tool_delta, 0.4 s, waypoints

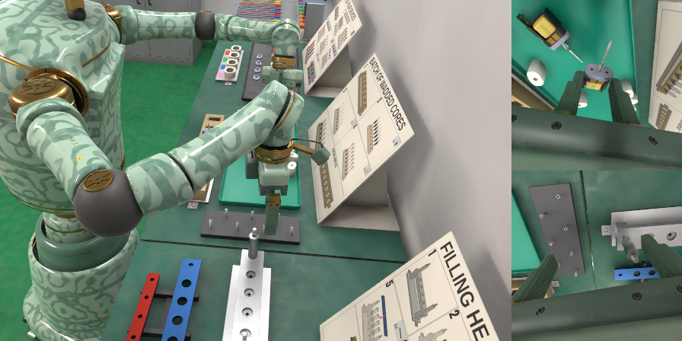R 50 531 591, 0 100 0, 8 0 -100, 110. L 99 592 1082, -4 94 -33, 83 -15 -53, 34. Base. Camera 678, 3 60 80, 100 -5 0

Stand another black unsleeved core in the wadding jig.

R500500500 L484473499508519550494
